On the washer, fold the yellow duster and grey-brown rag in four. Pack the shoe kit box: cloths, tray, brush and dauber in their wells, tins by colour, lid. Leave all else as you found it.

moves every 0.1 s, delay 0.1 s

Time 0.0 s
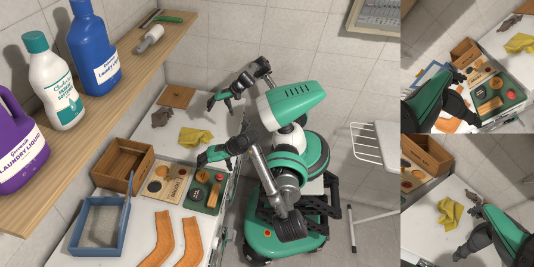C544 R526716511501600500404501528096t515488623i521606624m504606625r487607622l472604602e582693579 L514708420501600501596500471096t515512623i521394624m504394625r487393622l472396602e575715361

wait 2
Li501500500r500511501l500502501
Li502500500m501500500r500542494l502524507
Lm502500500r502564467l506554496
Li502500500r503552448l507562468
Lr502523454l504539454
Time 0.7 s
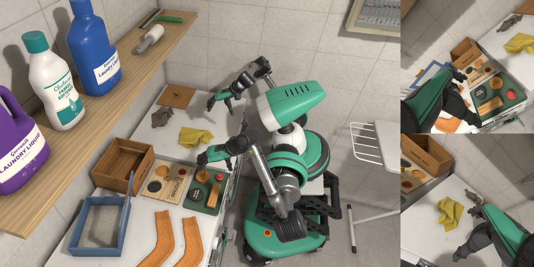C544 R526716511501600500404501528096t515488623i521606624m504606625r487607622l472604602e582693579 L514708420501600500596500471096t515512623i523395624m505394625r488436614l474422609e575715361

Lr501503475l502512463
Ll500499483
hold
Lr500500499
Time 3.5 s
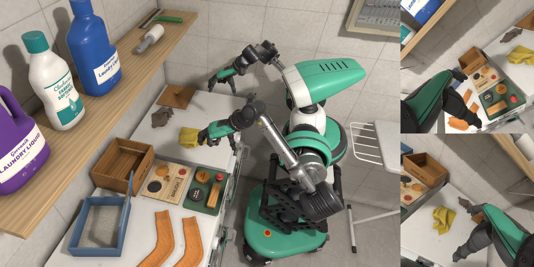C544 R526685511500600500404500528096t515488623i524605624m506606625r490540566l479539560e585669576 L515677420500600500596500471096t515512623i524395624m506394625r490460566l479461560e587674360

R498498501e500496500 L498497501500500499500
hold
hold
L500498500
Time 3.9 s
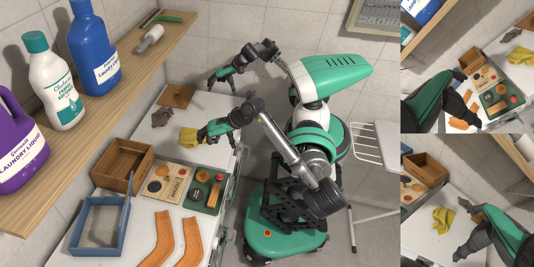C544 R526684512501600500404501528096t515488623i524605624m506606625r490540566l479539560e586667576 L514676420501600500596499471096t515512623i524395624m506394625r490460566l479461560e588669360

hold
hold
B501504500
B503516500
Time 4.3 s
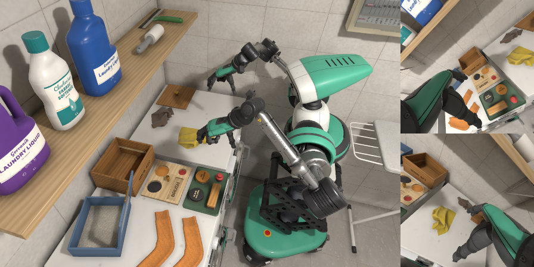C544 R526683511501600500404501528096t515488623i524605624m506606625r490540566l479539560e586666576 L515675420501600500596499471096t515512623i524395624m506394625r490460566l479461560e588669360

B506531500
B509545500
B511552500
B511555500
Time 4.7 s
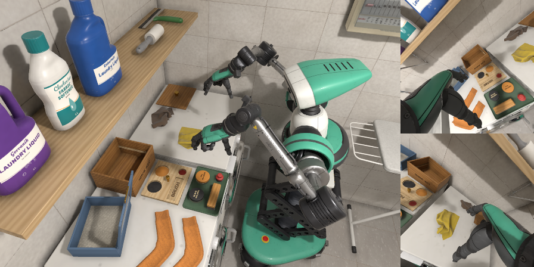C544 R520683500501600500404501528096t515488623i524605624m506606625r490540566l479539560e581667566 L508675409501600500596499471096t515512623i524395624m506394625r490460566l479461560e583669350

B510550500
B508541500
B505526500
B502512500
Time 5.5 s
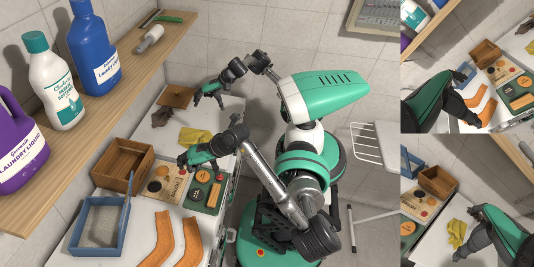C544 R510683482501600500404501528096t515488623i524605624m506606625r490540566l479539560e570666545 L499675391501600500596499471096t515512623i524395624m506394625r490460566l479461560e572669330

hold
R500500499
R502501498497500500500
R502504493493500499500e500503502
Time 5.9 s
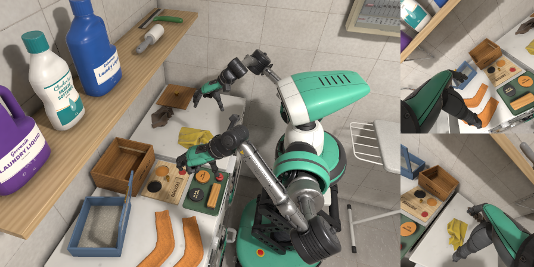C544 R510684481501600500404501528096t515488623i524605624m506606625r490540566l479539560e570666545 L498675390501600500596499471096t515512623i524395624m506394625r490460566l479461560e572669330

R503507486488501497500e501504504
R505509480483501495500e502504505
R508510474477502494500e504504507
R511509469472504492500e505506509
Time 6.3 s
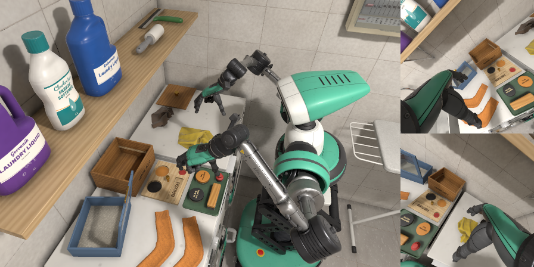C544 R511687474506598481405511528096t515488623i524605624m506606625r490540566l479539560e570668547 L498675390501600500596499471096t515512623i524395624m506394625r490460566l479461560e573669330

R514507465468506488500e504508509
R517503462464508484500e503511509
R520497459459511480500e505513512
R522489459456514475500e506513512
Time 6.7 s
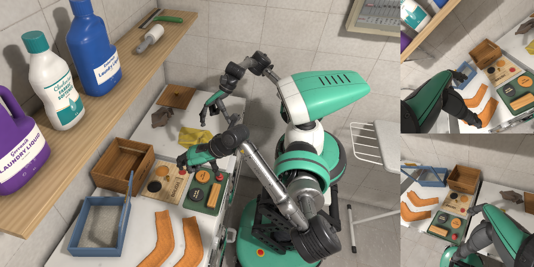C544 R518688458517578440412539526096t515488623i524605624m506606625r490540566l479539560e572671550 L499675390501600500596499471096t515512623i524395624m506394625r490460566l479461560e573669330

R521479463453516468500e508514514
R518472469451518462500e507517514
R512463476450521455500e510515515
R504459486449523449500e511515514
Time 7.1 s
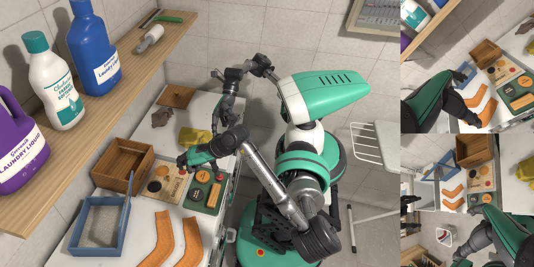C544 R525677442519516403444583503096t515488623i524605624m506606625r490540566l479539560e574676555 L499675390501600500596499471096t515512623i524395624m506394625r490460566l479461560e573669330

R494458498449523442500e512518515
R482461510449523437500e512518514
R471467523449522434500e513517513
R461477534448521433500e513517512
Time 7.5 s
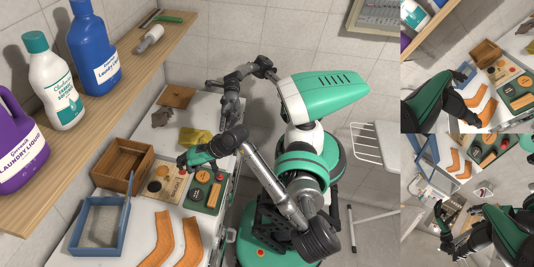C544 R519658443471452417510585448096t515488623i524605624m506606625r490540566l479539560e579682560 L498675390501600500596499471096t515512623i524395624m506394625r490460566l479461560e572669330

R454488545448521435500
R449499553450522439500
R448512560453524444500
R451525563457525449500e510514507
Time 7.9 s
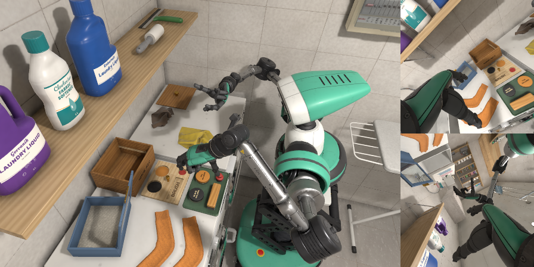C544 R499655463411466469531507405096t515488623i524605624m506606625r490540566l479539560e584687565 L499675390501600500596499471096t515512623i524395624m506394625r490460566l479461560e573669330

R459537562461525452500e509517507
R469549559465525453500e508516506
R481558554469524453500e509510505
R493563547472523455500e510507505
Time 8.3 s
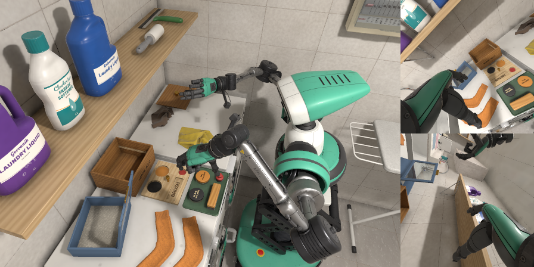C544 R483674488403525506482452414096t515488623i524605624m506606625r490540566l479539560e588693567 L499675390501600500596499471096t515512623i524395624m506394625r490460566l479461560e572669330

R504563539475521457500e509506504
R514563532478520459500e507508503
R521558526482518461500e508507504
R526554522485517463500e508506504
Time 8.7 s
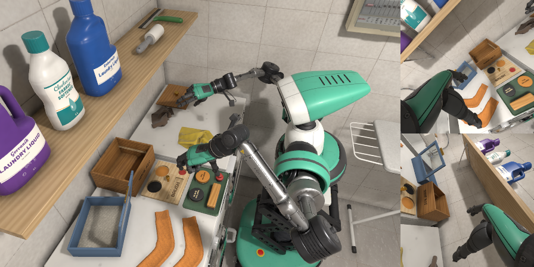C544 R487701504437577512432453444096t515488623i524605624m506606625r490540566l479539560e592696569 L499675390501600500596499471096t515512623i524395624m506394625r490460566l479461560e573669330

R529548518487515466500
R530541515489514470500
R528534512491512474500
R524526510494510479500
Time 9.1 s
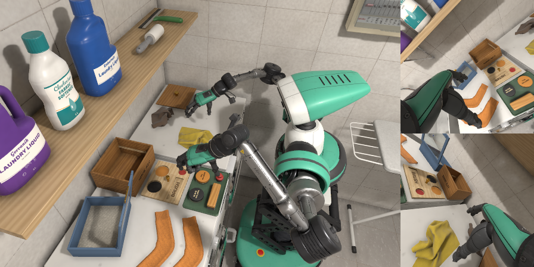C544 R500720510478597505408481467096t515488623i524605624m506606625r490540566l479539560e595698571 L499675390501600500596499471096t515512623i524395624m506394625r490460566l479461560e573669330

R519519508496508483500
R513512505497505489500
R507506502498502494500
R503502501
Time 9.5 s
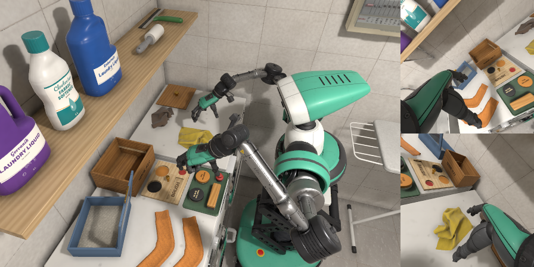C544 R508728513499600500403499476096t515488623i524605624m506606625r490540566l479539560e597699571 L499675390501600500596499471096t515512623i524395624m506394625r490460566l479461560e573669330

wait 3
L500500500
L499501499501499500500
L497503498503498500500
L494505498505497500500e501507497
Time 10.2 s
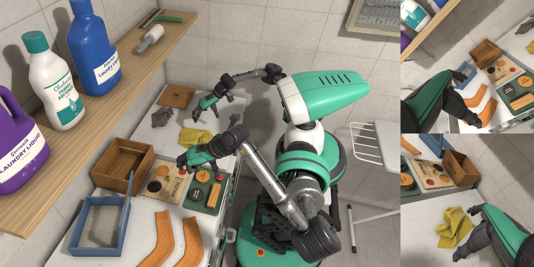C544 R509728513500600500403500476096t515488623i524605624m506606625r490540566l479539560e597699571 L498676390501600501596499472096t515512623i524395624m506394625r490460566l479461560e572669330

L492507497507497500500e502509496
L490509497508496500500e502511495
L489512498510495500500e500516494
L487515499512495500500e499519494
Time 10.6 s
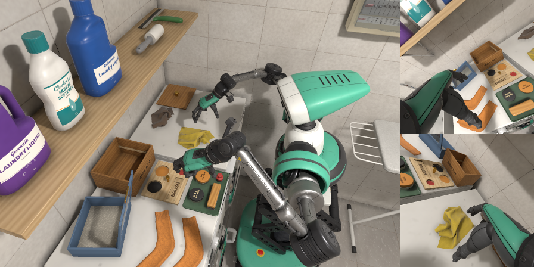C544 R508728513500600500403500476096t515488623i524605624m506606625r490540566l479539560e597699571 L495678390501600510597502476096t515512623i524395624m506394625r490460566l479461560e573673328

L485516502514495500500e497520495
L483517506515495500500e496519496
L483519511515495499500e492521497
L483520516516496499500e490523498
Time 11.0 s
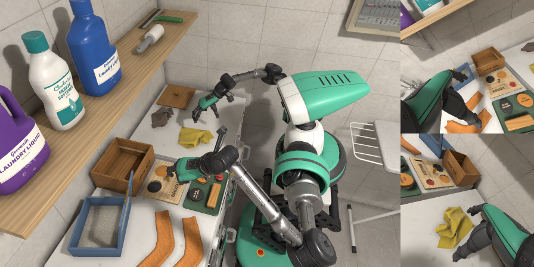C544 R508728513500600500403500476096t515488623i524605624m506606625r490540566l479539560e597699571 L489684391500596528599505483096t515512623i524395624m506394625r490460566l479461560e572680326

L483520521516498499500e488523499
L484519527516499498500e485521501
L486518533516500498500e483518502
L488518539515500498500
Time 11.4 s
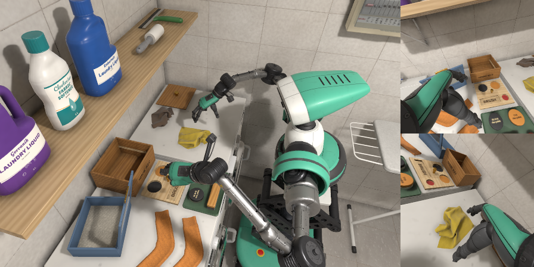C544 R508728513500600500403500476096t515488623i524605624m506606625r490540566l479539560e597699571 L483692400501588548599506488096t515512623i524395624m506394625r490460566l479461560e567689326

L490516544514501498500
Re500500501 L493514547513503497500e478512508
L497513549512504497500e478506508
L501510551511504498500e478502510
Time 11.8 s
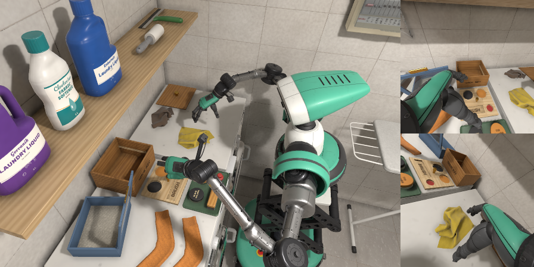C544 R508728513500600500403500476096t515488623i524605624m506606625r490540566l479539560e597699571 L479699418505577564599504487096t515512623i524395624m506394625r490460566l479461560e558696328

L505512551510505498500e479500510
L506510546508505498500e481498510
L508509543507504498500e483495510
L510509539505504498500e484493510
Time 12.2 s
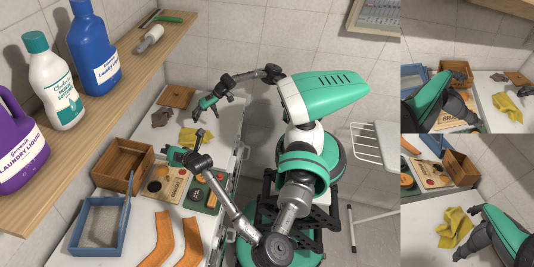C544 R508728513500600500403500476096t515488623i524605624m506606625r490540566l479539560e597699571 L481702438512567573598503481096t515512623i524395624m506394625r490460566l479461560e550696333

L511508535504504498500e485492511
L510508530503504499500e487491510
L510508525502503499500e490492508
L509508520501503499500e492490507
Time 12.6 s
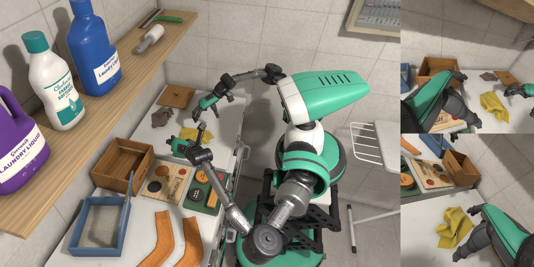C544 R508728513500600500403500476096t515488623i524605624m506606625r490540566l479539560e597699571 L485706453519563576597501475096t515512623i524395624m506394625r490460566l479461560e543693337

L508506516e492492508
L506504512501501499500e495493505
L504504508500501499500e496496504
L502502505500501500500e498496502
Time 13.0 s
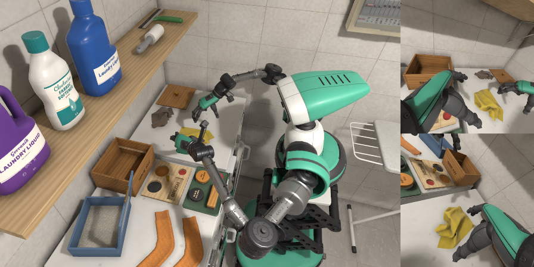C544 R509728513500600500403500476096t515488623i524605624m506606625r490540566l479539560e597699571 L489709459522562576596500472096t515512623i524395624m506394625r490460566l479461560e540690340

hold
hold
hold
R496502501500496500500t500504501i500493501m500496500
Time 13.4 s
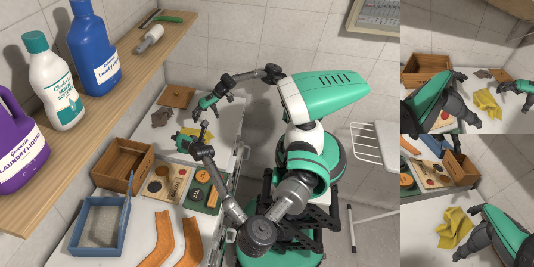C544 R508728513500600500403500476096t515488623i524605624m506606625r490540566l479539560e597699571 L489709461522562575596500471096t515512623i524395624m506394625r490460566l479461560e540689341

R492505504500491500500t500510501i500487501m500490500
R484509507500483500500t500511501i500486501m500488500
R478513511500477501500t500512500i500488500m500488500
R473516513499471501500t500512500i500489500m500488500
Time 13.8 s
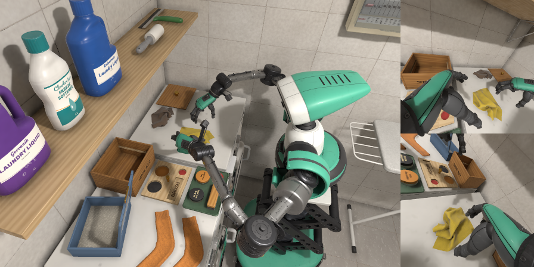C544 R504730515500600500408500461081t515498624i524592626m506596625r490540566l479539560e596700571 L489709461522562575596500471096t515512623i524395624m506394625r490460566l479461560e540689341

R470517514499469501500t500513500i500489500m500488500
R469517514499467502500t500513500i500489500m500488500
R470518514499467502500t500511500i500495500m500489500
R470518515499468502500t500503500i500496500m500495500
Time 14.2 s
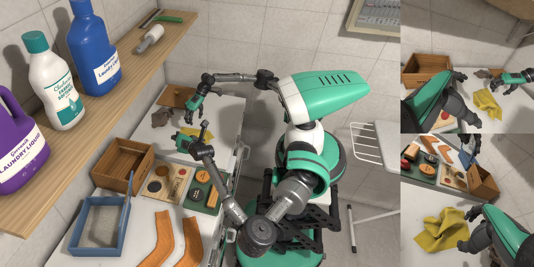C544 R492737520499600497433497426051t515513624i524578626m506581625r490540566l479539560e587705567 L489709461522562575596500472096t515512623i524395624m506394625r490460566l479461560e540689341

R470517514500469501500t500503500m500496500
R474515512500473501500i500497500
R480511509500478502500t500511499i500493499m500494499r500500498l500500498
R489506506500487502500t500501500i500499500m500499500r500500499l501500500
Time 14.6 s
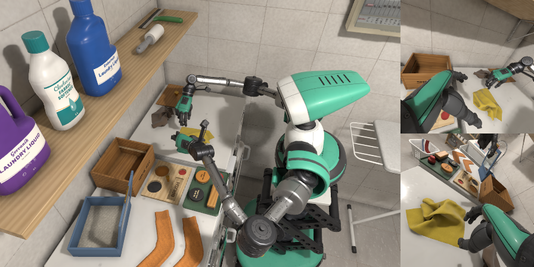C544 R481744525500600495467495406043t515517624i524575626m506576625r490540566l479539560e570708555 L489710461522562575596500472096t515512623i524395624m506394625r490460566l479461560e540689341

R495502503501494501500i500502500m500501500r501500500
R499501502501498500500r500500501l500500501
hold
hold
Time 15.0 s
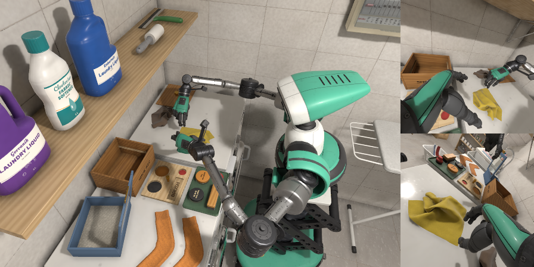C544 R479745526499600495476495403042t515518624i524575625m506575625r490540566l479539559e564706548 L489709461522562575596500471096t515512623i524395624m506394625r490460566l479461560e540689341

hold
R500503501
R499507502
R498514502
R497519503
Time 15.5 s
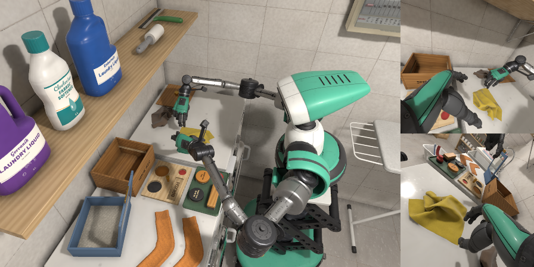C544 R479747527499600495476495403043t515518624i524576625m506576625r490540566l478539560e564707548 L489709461522562575596500471096t515512623i524395624m506394625r490460566l479461560e540689341

R497522503
R497521503
R499518502
R500514501
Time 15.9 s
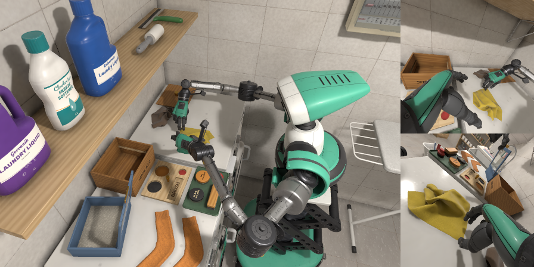C544 R478755528499600495476495403043t515518624i524576625m506576625r490540566l478539560e563710546 L489710461522562575596500471096t515512623i524395624m506394625r490460566l479461560e540689341

R500509501
R500506500
R500503500
hold
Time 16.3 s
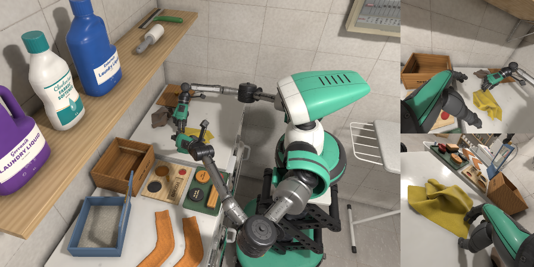C544 R478759528499600495476495403043t515518624i524576625m506576625r490540566l478539560e562711545 L489709461522562575596500471096t515512623i524395624m506394625r490460566l479461560e540689341

hold
Rt500504500i500497500m500497500
Rt500506500i500495500m500495500
Ri500495500
Ri500495500m500495500
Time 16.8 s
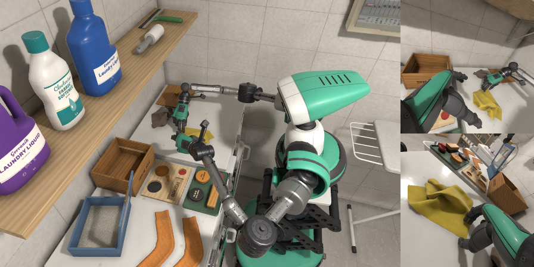C544 R478759528499600496476495403040t515518624i524573625m506573625r490540566l478539560e562711545 L489709461522562575596500471096t515512623i524395624m506394625r490460566l479461560e540689341

Rt500505500i500495500m500495500
Rt500505500i500495500m500495500
Rt500506500i500495500m500495500
Rt500506500i500495500m500495500
